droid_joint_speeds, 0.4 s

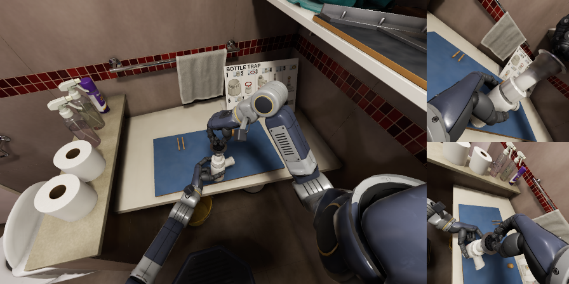R joints 39 41 -47 112 53 -98 -13, 447 -124 1064, 0 0 -100, 65 76 1, 5, tips 15 38 124, 24 57 125, 6 58 125, -10 43 56, -22 42 51. L joints 21 -3 -56 73 -13 12 96, 452 -125 896, 25 -96 -14, -97 -25 0, 51, tips 15 -10 124, 24 -75 125, 6 -76 124, -10 -43 56, -22 -42 51. Torso joints 666. Base. Head -14 52. Camera 106 -19 1520, 60 -15 -79, -24 -97 0

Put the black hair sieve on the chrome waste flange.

[0.03, -0.08, -0.04, 0.00, -0.06, 0.05, -0.06, 1.00, 0.000, 0.000, 0.000, 0.000, 0.000, 0.000, 0.000, 0.000, 0.000, 0.000, 0.000, 0.000, 0.000, 0.000, 0.000, 0.00, 0.00, 0.00, 0.00, 0.00, 0.00, 0.00, 0.63, 0.003, 0.000, 0.000, 0.000, 0.000, 0.000, 0.000, 0.000, 0.000, 0.000, 0.000, 0.000, 0.000, 0.000, 0.000, 0.000, 0.000, 0.000, 0.000, 0.00, 0.00]
